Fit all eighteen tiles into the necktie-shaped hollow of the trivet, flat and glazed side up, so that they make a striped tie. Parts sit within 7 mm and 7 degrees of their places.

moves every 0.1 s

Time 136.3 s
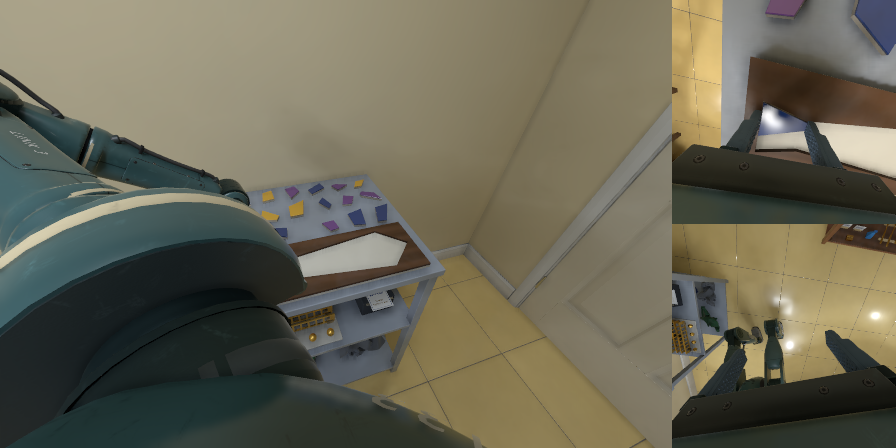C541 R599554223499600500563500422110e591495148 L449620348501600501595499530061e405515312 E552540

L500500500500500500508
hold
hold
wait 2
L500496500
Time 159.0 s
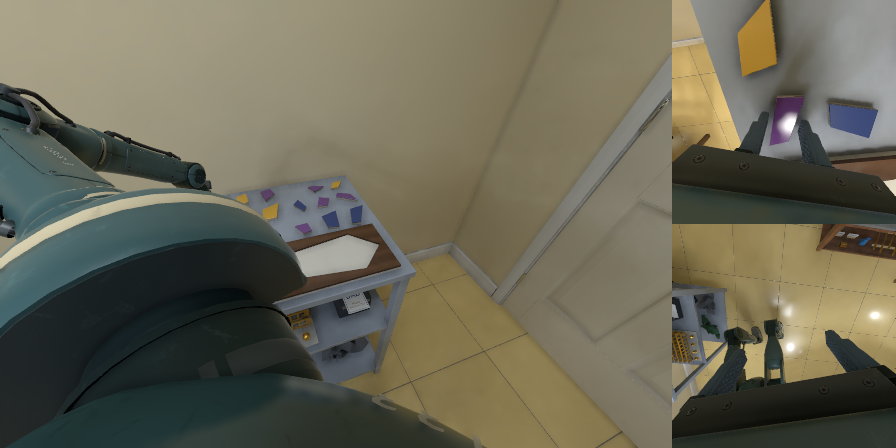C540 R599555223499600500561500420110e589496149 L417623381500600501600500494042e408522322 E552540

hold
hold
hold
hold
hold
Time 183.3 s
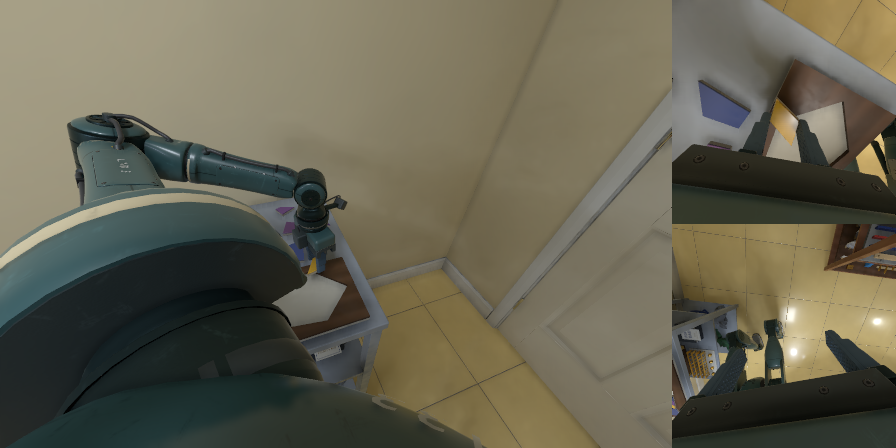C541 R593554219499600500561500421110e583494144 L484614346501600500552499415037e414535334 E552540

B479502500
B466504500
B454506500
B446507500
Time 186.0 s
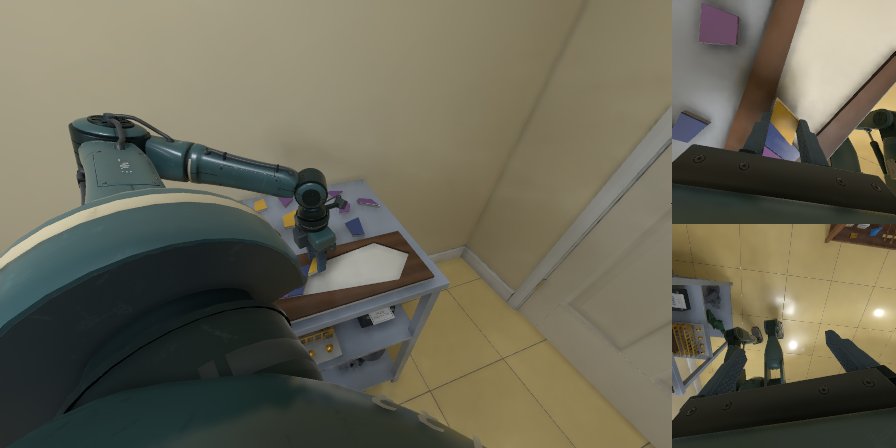C540 R595559220499600500562500421110e586500145 L487619347501600500552499415037e416540334 E552540

L500504501500499500500
L500505501
L500504500
L500503500
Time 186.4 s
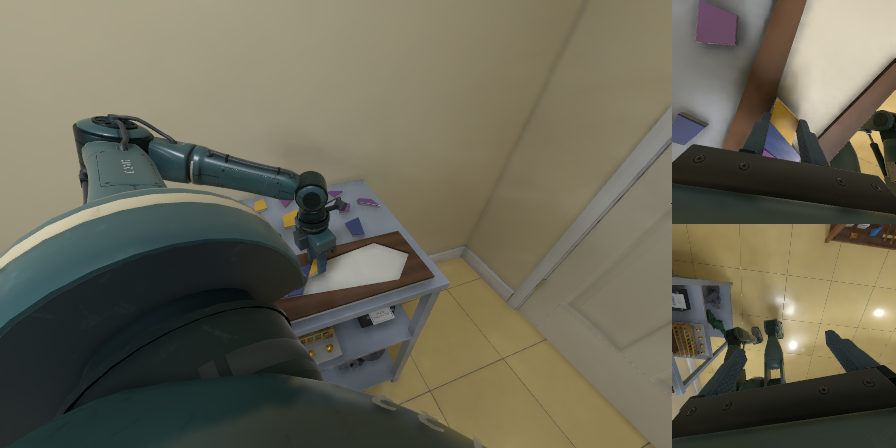C540 R595559220499600500562500421110e586500145 L487620347501600500553499415037e417541335 E552540

L500504500
L500505500
L500505500
L499503500
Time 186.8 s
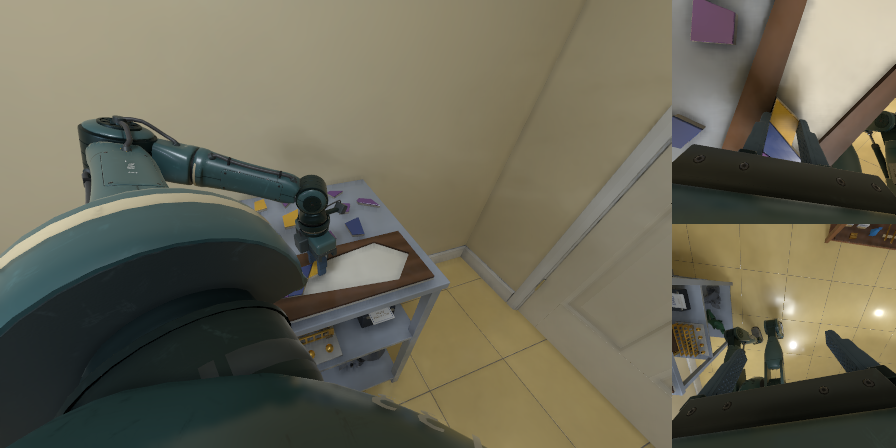C540 R595559220499600500562500421110e586500145 L487623347501600500553499415037e417541335 E552540

L497502500
hold
hold
L499500500
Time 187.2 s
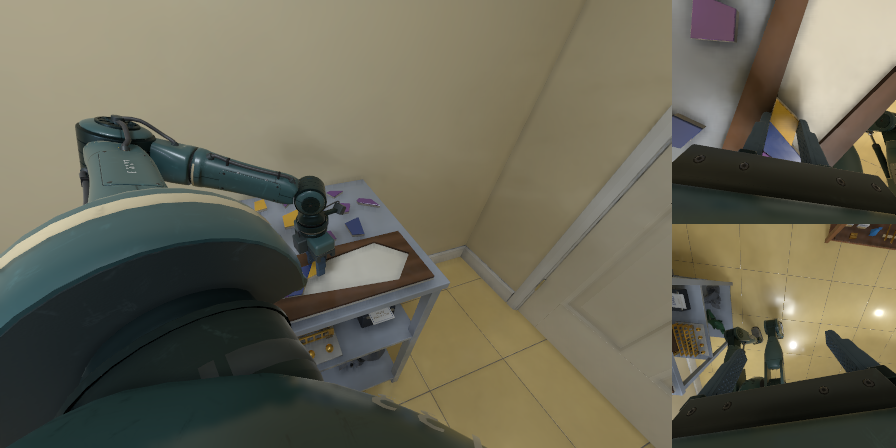C540 R595559220499600500562500421110e586500145 L486623347501600500553499415037e417541335 E552540

hold
L500500500
hold
L500500500500500500510
L500500500500500500508
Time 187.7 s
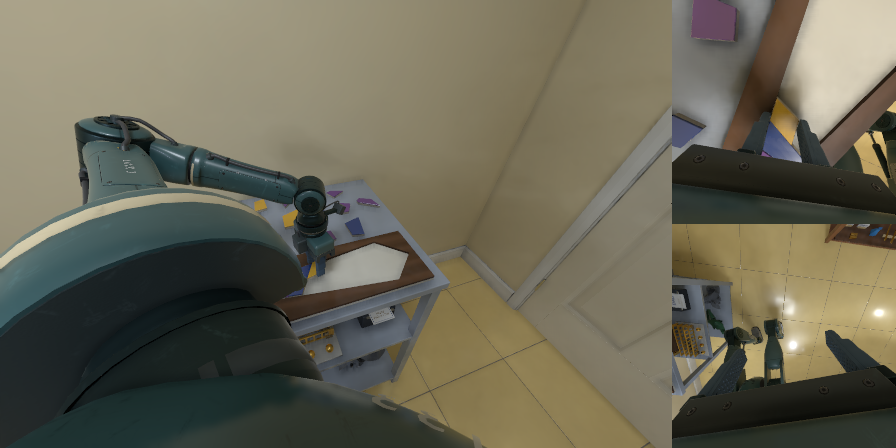C540 R595559220499600500562500421110e586500145 L486623347501600500553500415043e417541335 E552540

hold
hold
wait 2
L500495500
L499490501
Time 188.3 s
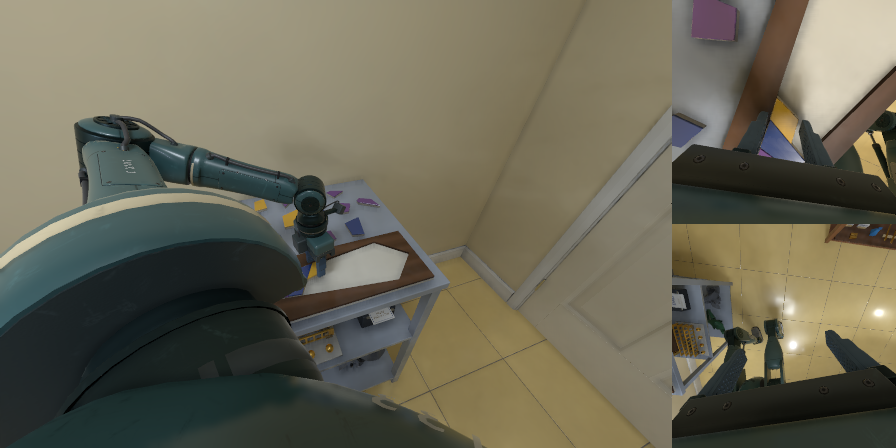C540 R595559220499600500562500421110e586500145 L486622347501600500553499415045e417540335 E552540

L494488504500499500500
L486488508500498500512
L472491516500496500500
L460495524500494500500
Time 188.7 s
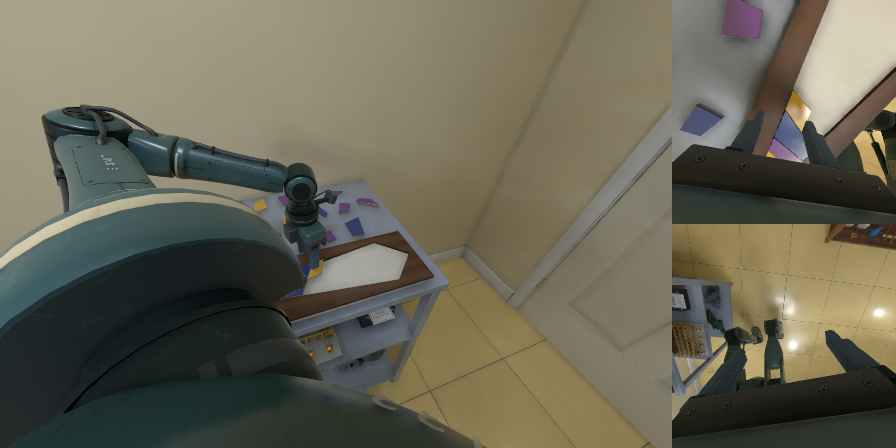C540 R595559220499600500562500421110e586500145 L479617351501600500556500417057e412535330 E552540

L449499530500493500500
L443500533500492500500e485483477
L441500534500492500500e487489480
L440500534500492500500e491493485
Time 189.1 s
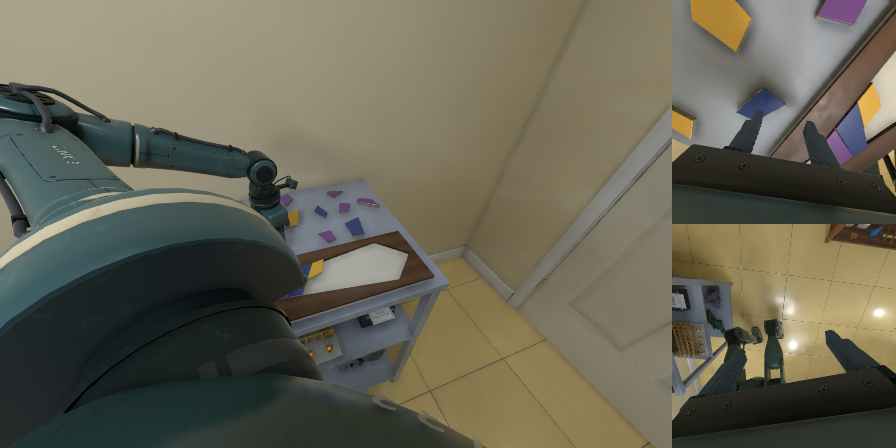C540 R595559220499600500562500421110e586500145 L459617364501600500564499423057e405528320 E552540

L440500535500492501500e495498492
L442500534500492501500
L447505530500492500500
L455510526501494500500
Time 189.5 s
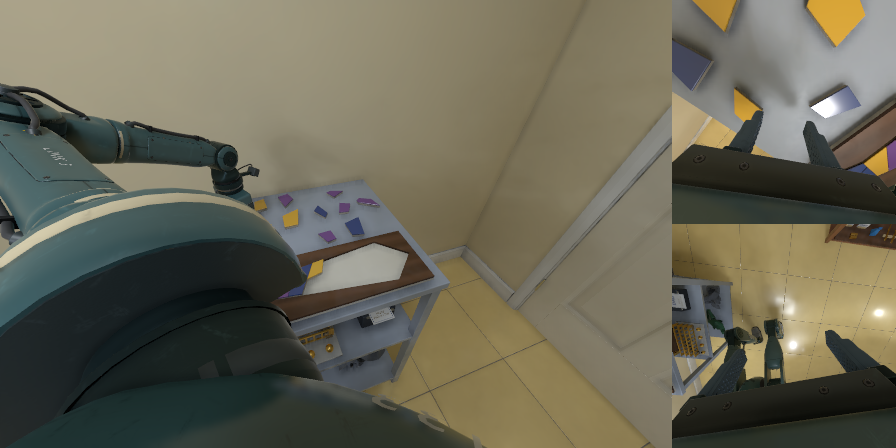C540 R595559220499600500562500421110e586500145 L430618380502600500574499433057e404528318 E552540

L469512519501496501500
L481512511500497501500
L492507505
L498502502
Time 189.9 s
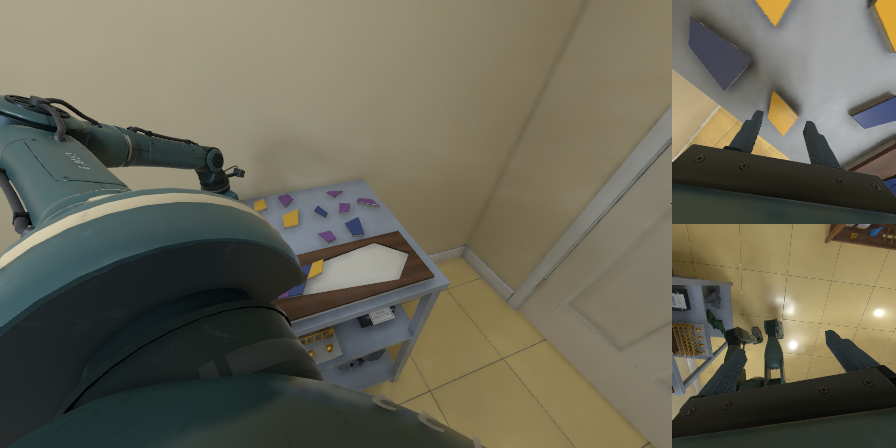C540 R595559220499600500562500421110e586500145 L420622386501600500577499437057e405531321 E552540

L500500500
hold
hold
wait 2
L500505500
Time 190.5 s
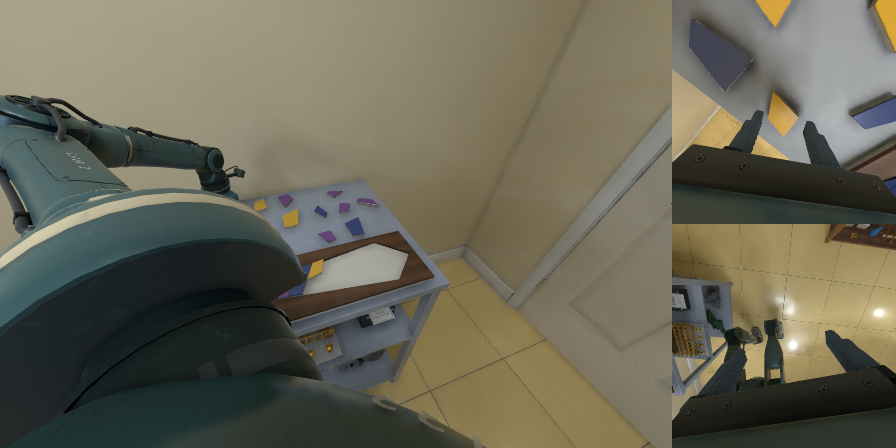C540 R595559220499600500562500421110e586500145 L420623386501600500577500437057e406531322 E552540

L500509500
L500510500
L500508500
L500505500
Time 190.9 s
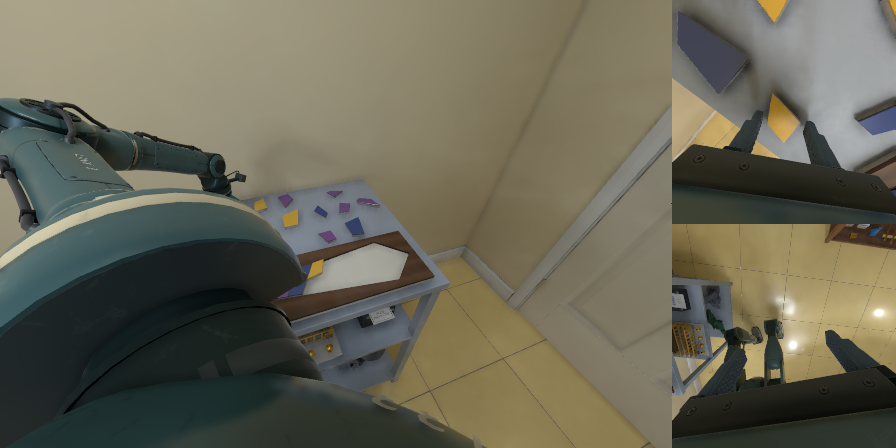C540 R595559220499600500562500421110e586500145 L420626386501600500577499437057e406533323 E552540

hold
hold
L501500500501500500476
hold
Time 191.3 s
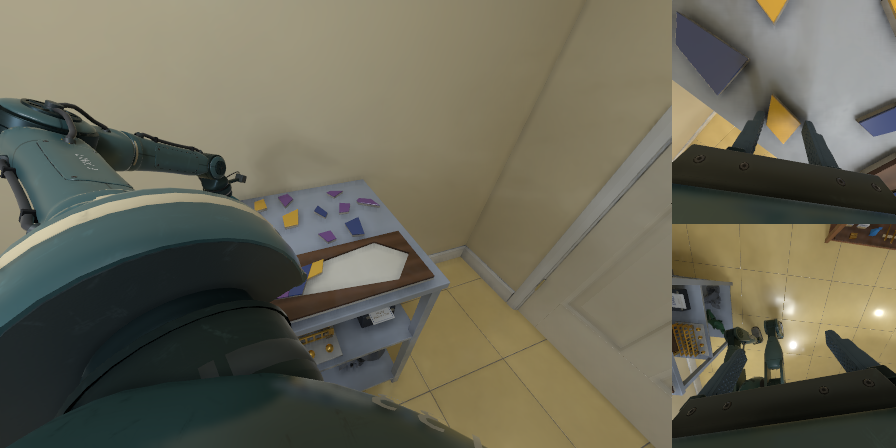C540 R595559220499600500562500421110e586500145 L420627386501600501577500437048e406533323 E552540

hold
hold
hold
hold
L500494499
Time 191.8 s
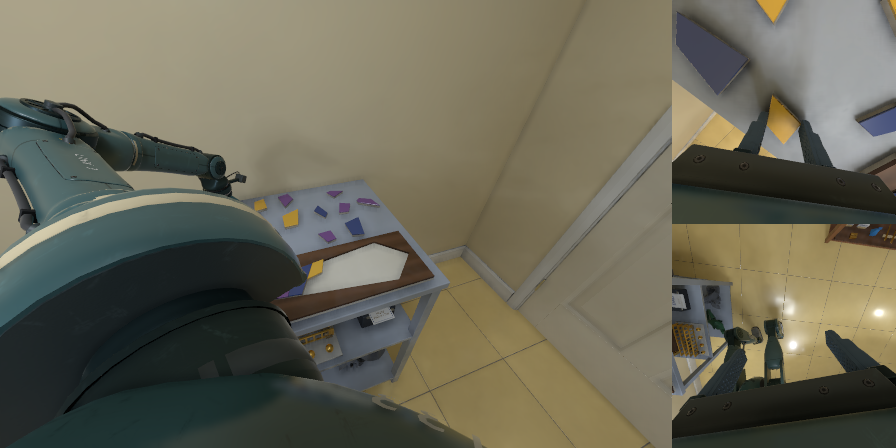C540 R595559220499600500562500421110e586500145 L420626386501600501577500437043e406533323 E552540

L500488499
L505482496500501500500
L512479491500502500500
L524484483499503500500
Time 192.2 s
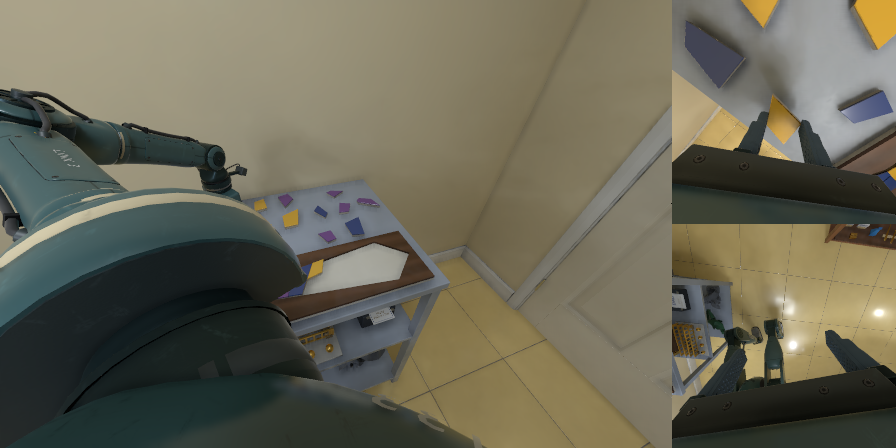C540 R595559220499600500562500421110e586500145 L424619383501600501576500435043e404529319 E552540

L535491475499504500500
L543496468500506500500
L548499463500507500500e498496495
L551500462500507500500
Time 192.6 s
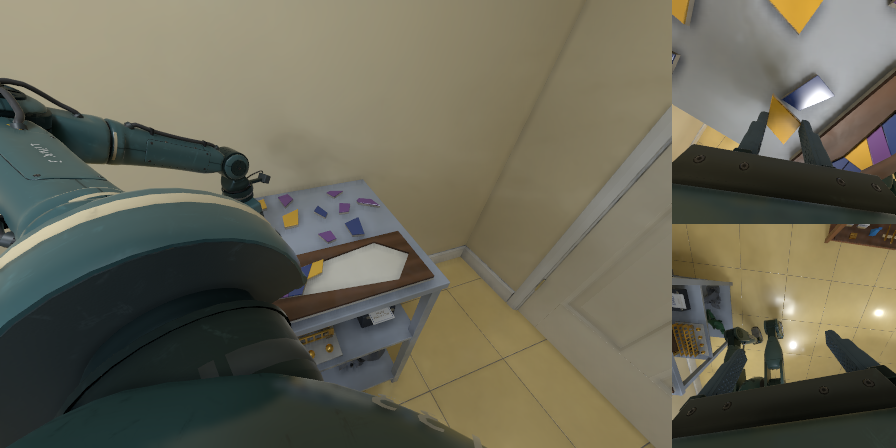C540 R595559220499600500562500421110e586500145 L444617368500600501570501428043e403525316 E552540

L551500463499507499500
L551500462499507499500
L551500462499507500500
L551500462500507500500
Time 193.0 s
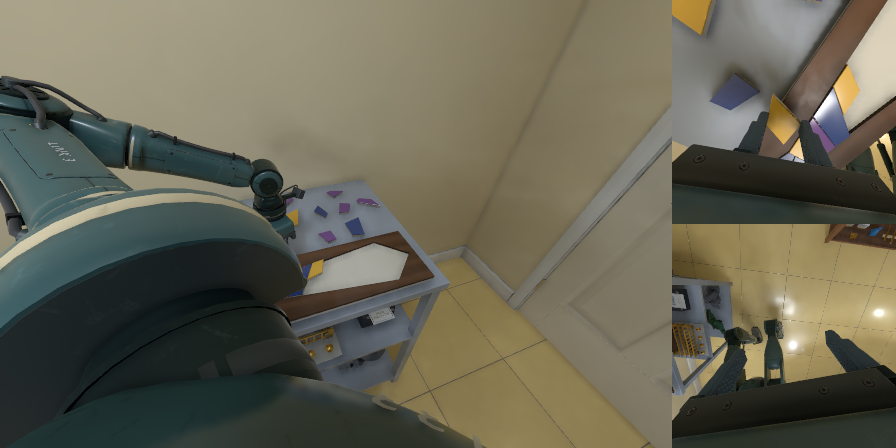C540 R595559220499600500562500421110e586500145 L466617351500600500561500421043e406527320 E552540

L550501462500506499500
L545503466499506499500
L538505472499505500500
L527506480500503500500
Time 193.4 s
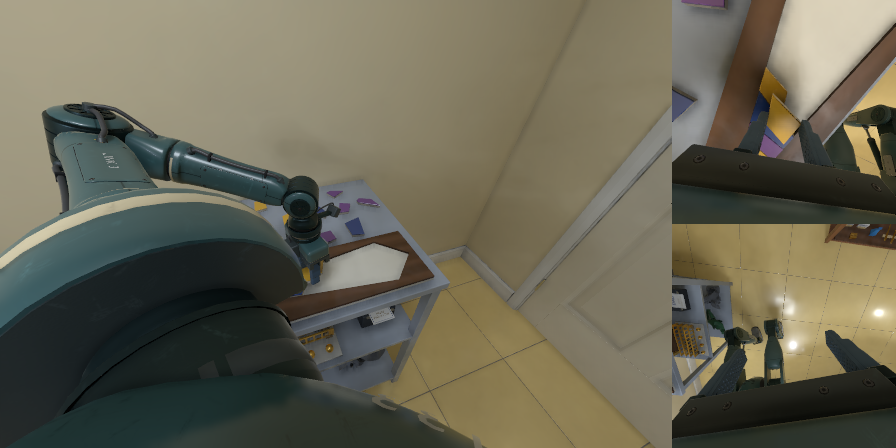C540 R595559220499600500562500421110e586500145 L485619337500600500555500416043e413536331 E552540

L516507488500502499500
L507504494
L502501498
hold
hold
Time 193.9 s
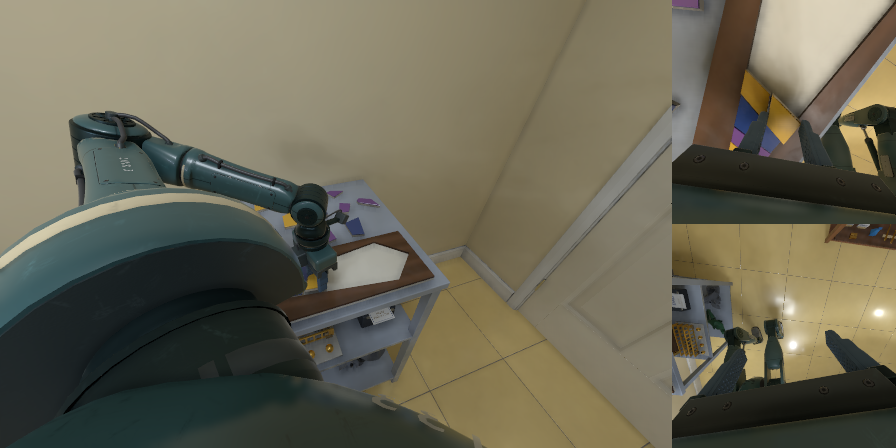C540 R595559220499600500562500421110e586500145 L488620334501600500554499416043e416539334 E552540

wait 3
L500501501
L500502501
L500503501
L500504500
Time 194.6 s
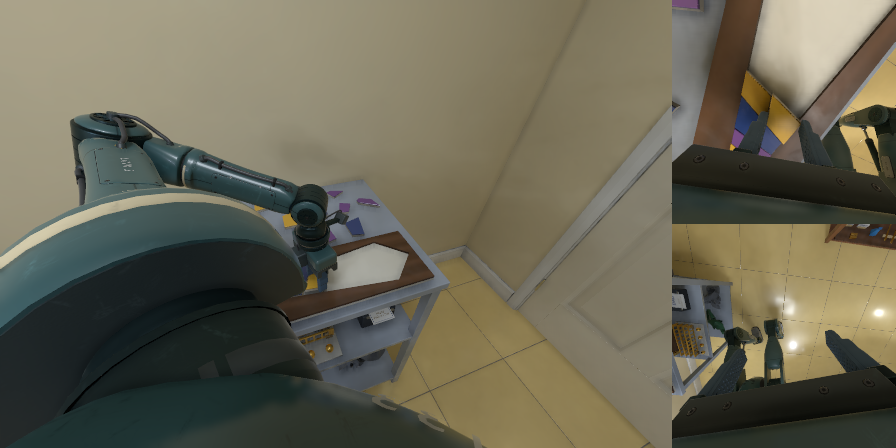C540 R595559220499600500562500421110e586500145 L487621335501600500554499416043e416540334 E552540

L500505500
L499505500
L498503499
L497501498
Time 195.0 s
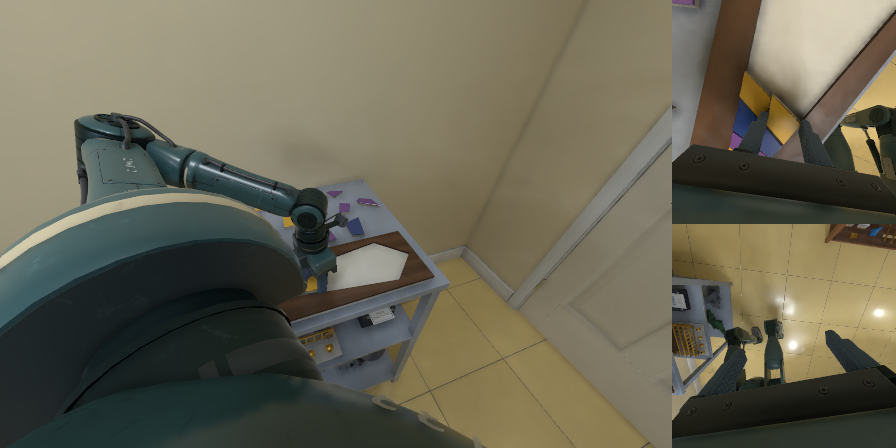C540 R595559220499600500562500421110e586500145 L487623335501600500554499416043e417540335 E552540

L496501498
L497501499500501500500
hold
hold
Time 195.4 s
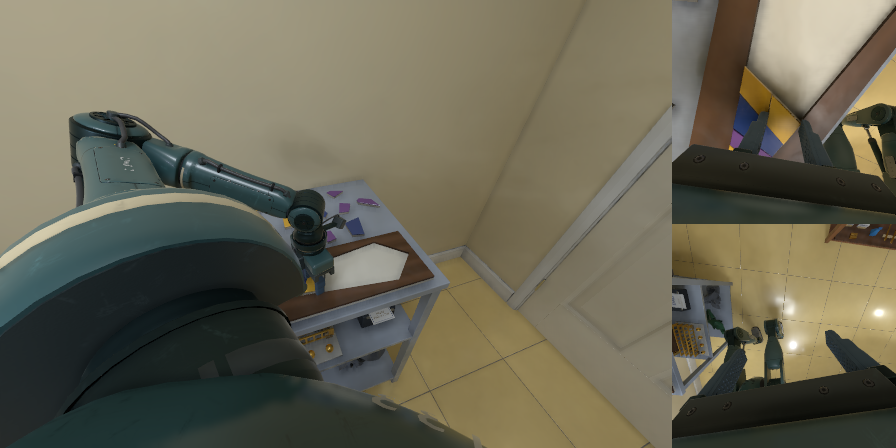C540 R595559220499600500562500421110e586500145 L486623334501600500553499415043e416539334 E552540

L500500500500500500510
L500500500500500500508
hold
hold
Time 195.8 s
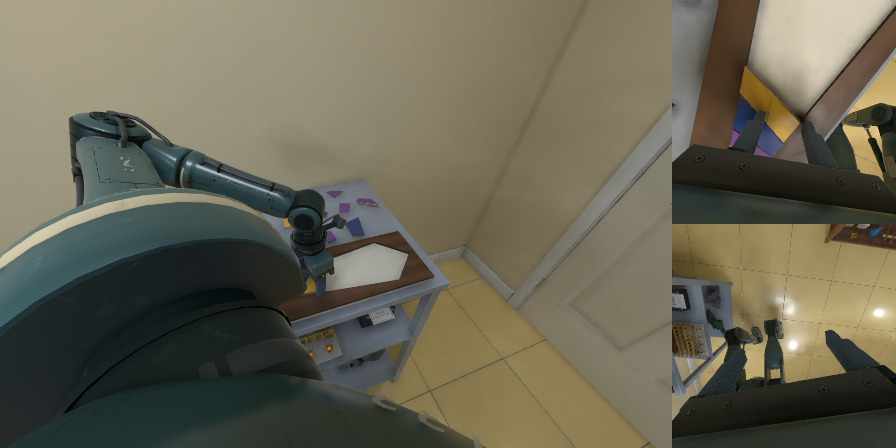C540 R595559220499600500562500421110e586500145 L486623334501600500553499415051e416539334 E552540

hold
hold
L500495500
L500490501
L502487507
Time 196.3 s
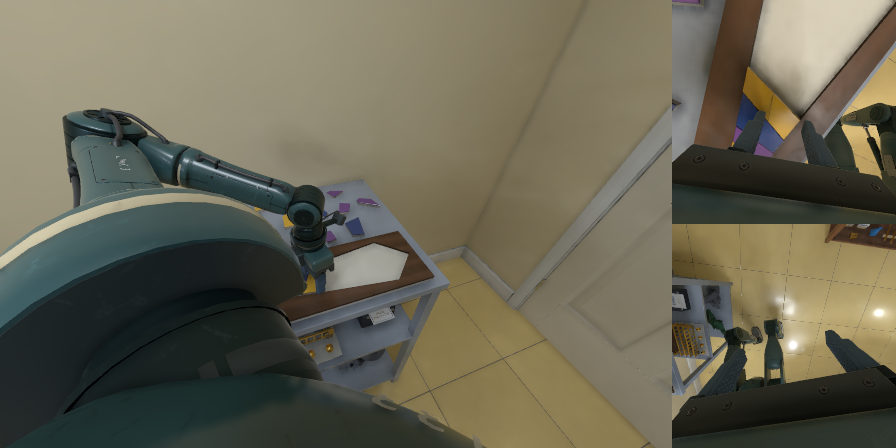C540 R595559220499600500562500421110e586500145 L486620335501600500553499415051e415538333 E552540

L505487515500502500515
L509491530500505500500
L514495544500507500500
L517499555500508500500
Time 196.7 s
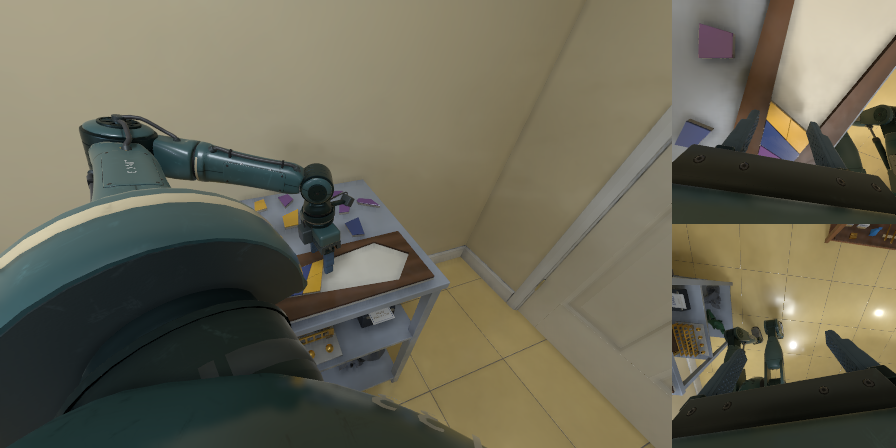C540 R595559220499600500562500421110e586500145 L491617350501600500546499411066e418541336 E552540

L519500561500509500500
L520500564501510500500
L520500564501510500500e534522519
L520501565501510501500e541521519
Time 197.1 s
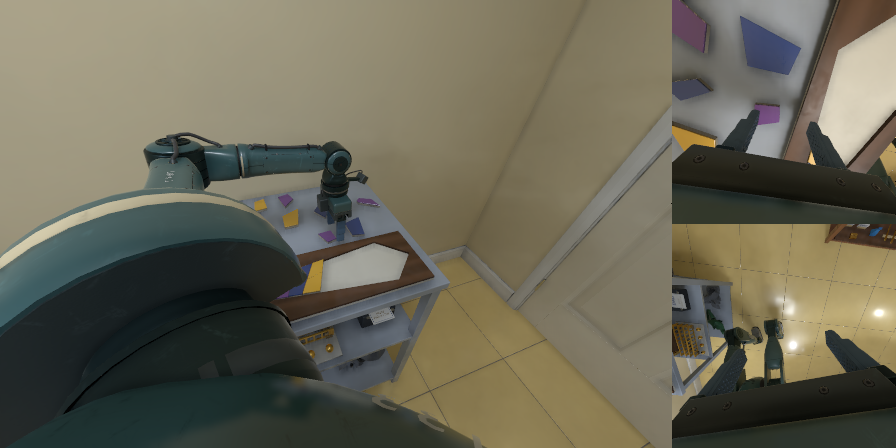C540 R595559220499600500562500421110e586500145 L500616379501600499532499405066e431551344 E552540

L520501564501510501500e545518517
L518504558501509500500
L515507550501507500500
L511509535501505500500
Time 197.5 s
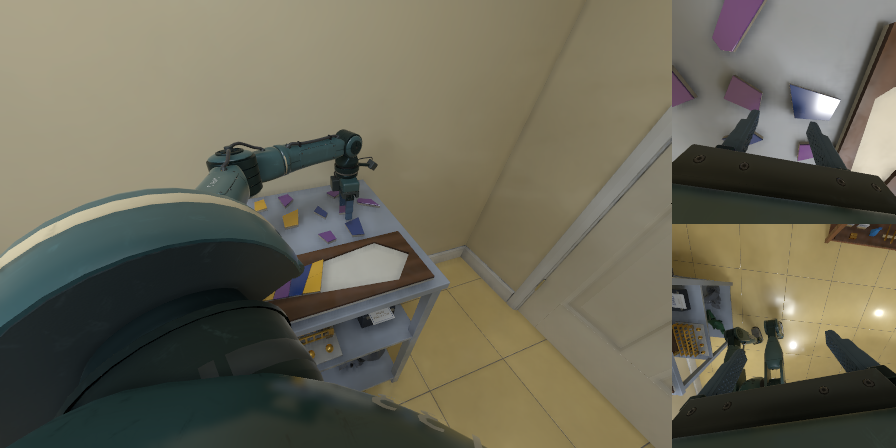C540 R595559220499600500562500421110e586500145 L508619402501600499520498402066e451558350 E552540

L506508521502503500500
L502505510502502500500
hold
hold
hold
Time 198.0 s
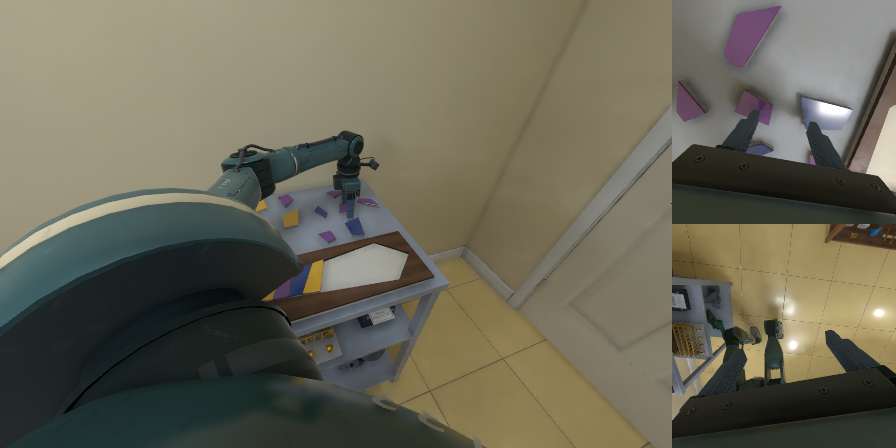C540 R595559220499600500562500421110e586500145 L509620406501600500517500402066e457560351 E552540

B501501500
B503505500
B505513501
L500501501 B507520501
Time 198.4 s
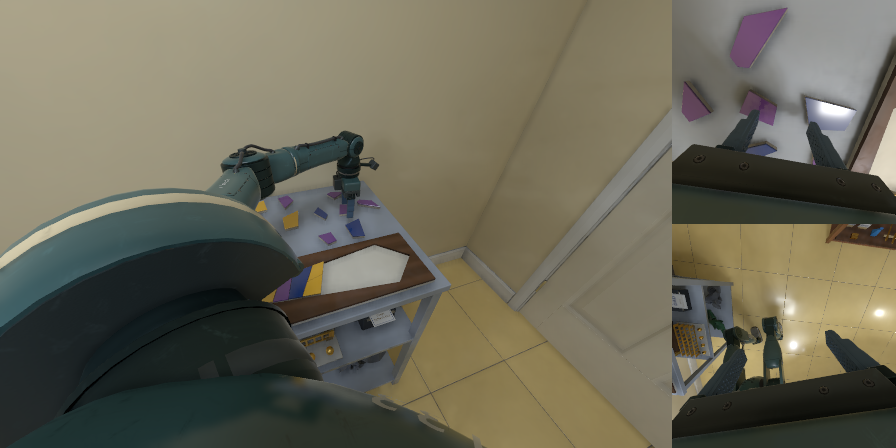C540 R595559221499600500562500421110e586500146 L508620407501600500518500402066e456560352 E552540

B508523501
B507519500
B504511500
hold
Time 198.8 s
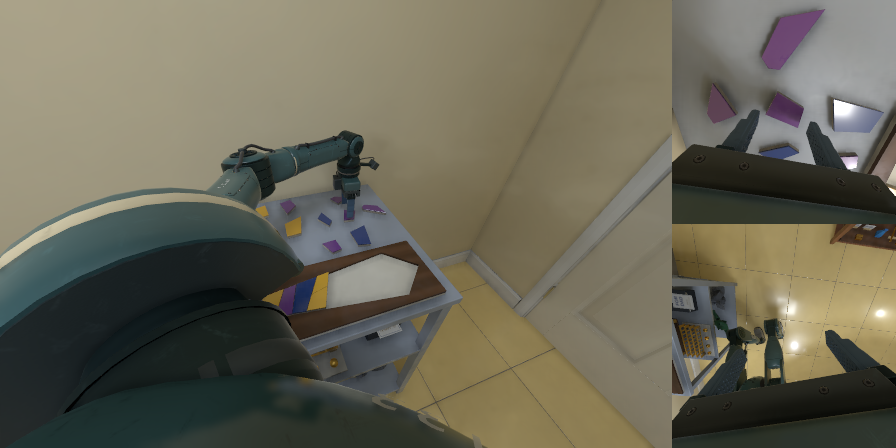C541 R597556221499600499562500422110e589497146 L510618406501600500518500402066e459557351 E552540

hold
hold
hold
hold
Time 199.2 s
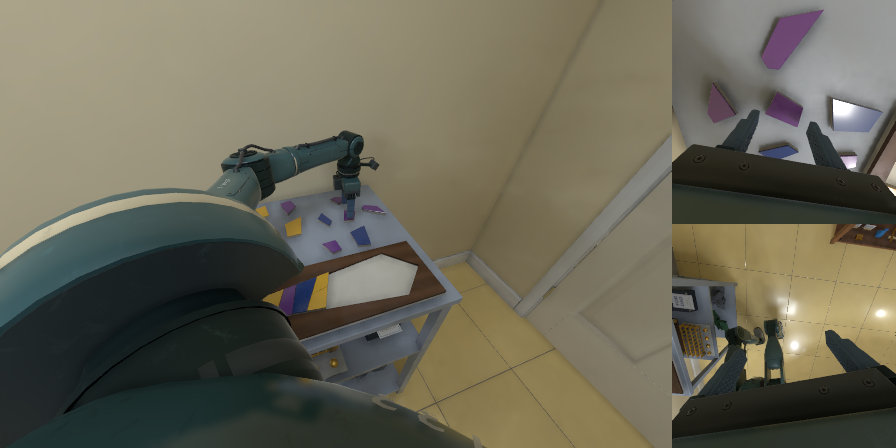C540 R597556221499600500562500422110e589497146 L510618406501600500518500402066e459557351 E552540

hold
L499505500
L498509501
L499510501
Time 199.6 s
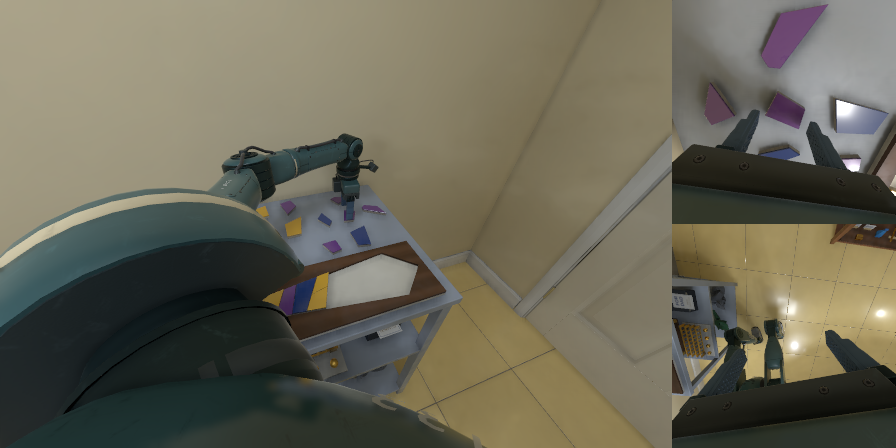C540 R597556221499600500562500422110e589497146 L510620407501600500518500402066e459558351 E552540

L500508500
L500507500
L500507500
L500505500
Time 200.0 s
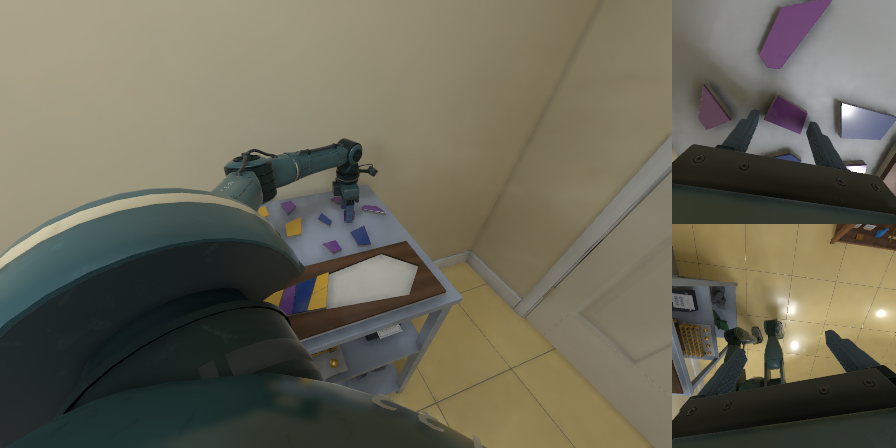C540 R597556221499600500562500422110e589497146 L510624407501600500518500402066e459559351 E552540

L500503500
hold
hold
L500500500500499500476
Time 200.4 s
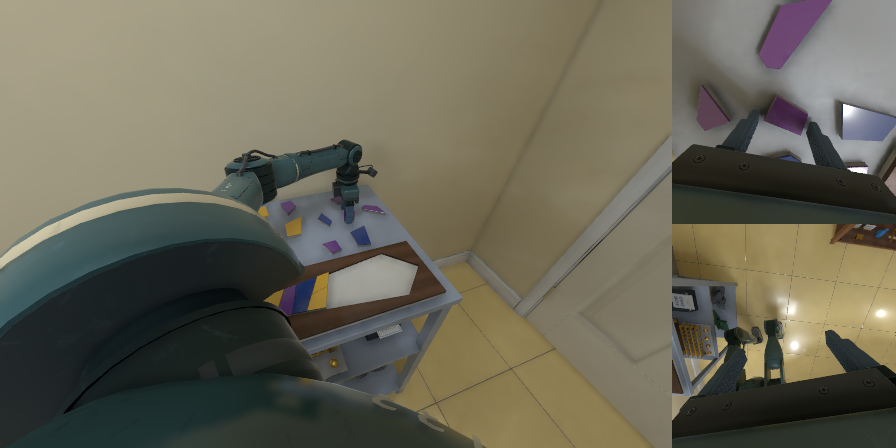C540 R597556221499600500562500422110e589497146 L510624407501600500518500402066e459560351 E552540

hold
hold
hold
hold
hold
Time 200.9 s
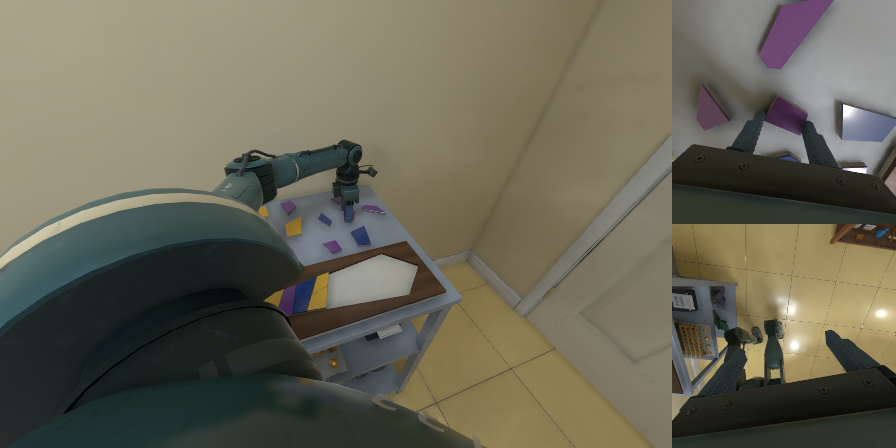C540 R597556221499600500562500422110e589497146 L510624407501600500519500402053e459560351 E552540

L500494500
L500487499
L499481492
L498480483
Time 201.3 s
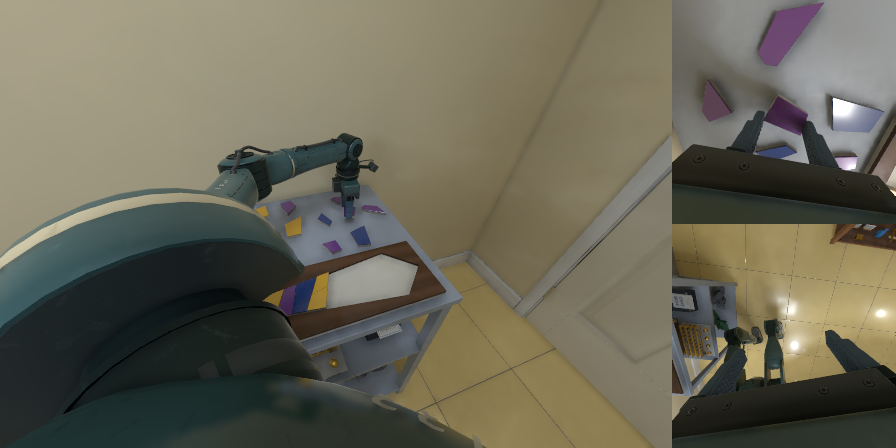C540 R597556221499600500562500422110e589497146 L509618404501600501519500402053e457558351 E552540

L495485468
L493491452
L491496439
L490499432
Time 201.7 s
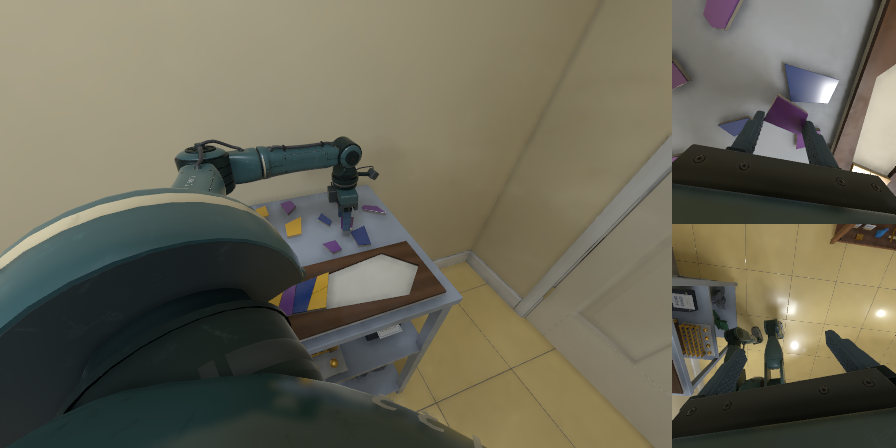C540 R597556221499600500562500422110e589497146 L507615386501600501519501402053e441553347 E552540

L490500429
L490500428
L490500428
L490501429
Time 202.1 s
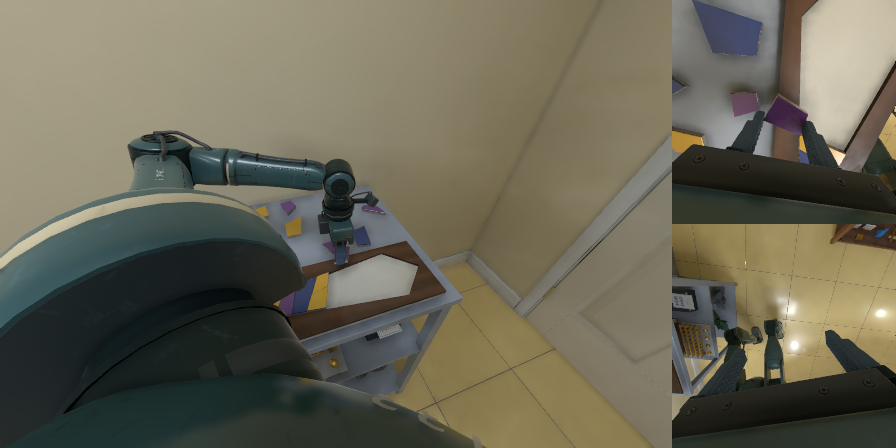C540 R597556221499600500562500422110e589497146 L501615350501600501519501402053e428547342 E552540

L491503435
L492505445
L495507461
L497507477
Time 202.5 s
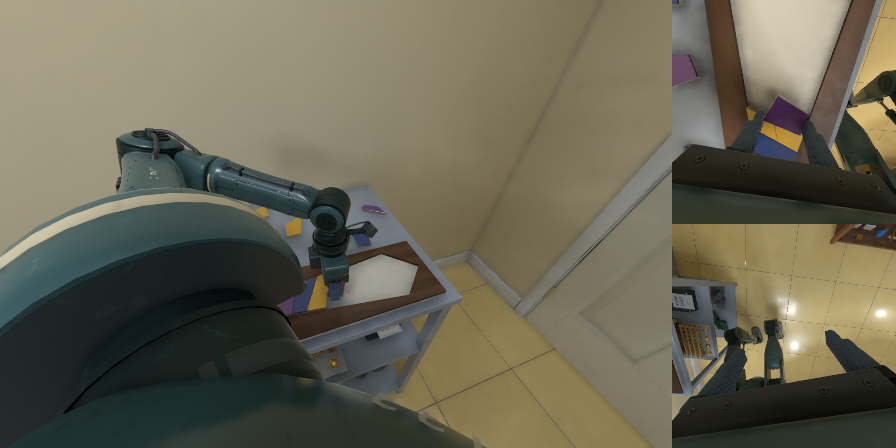C540 R597556221499600500562500422110e589497146 L498616330501600500519500402053e425545340 E552540

L499505489
hold
hold
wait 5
L500501501
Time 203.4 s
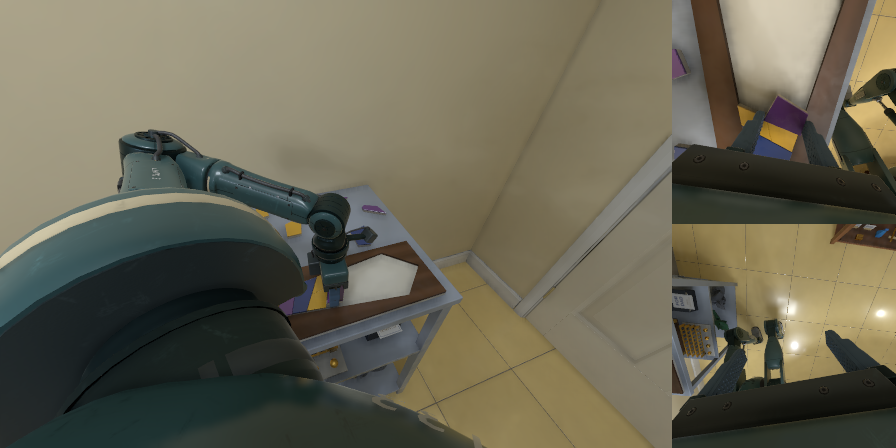C540 R597556221499600500562500422110e589497146 L498618328501600500519500402053e426545340 E552540

L500503501
L500504500
L500505500
L500505500
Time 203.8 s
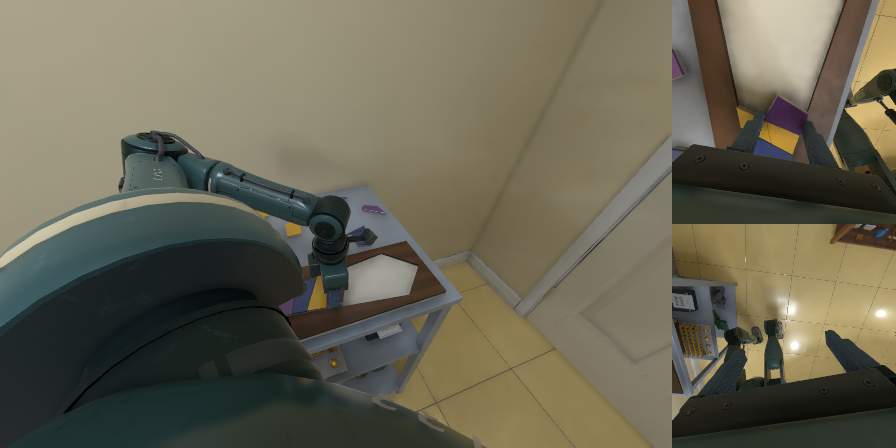C540 R597556221499600500562500422110e589497146 L498619328501600500519500402053e426546341 E552540

L499503499
L498501498
L498501498
hold
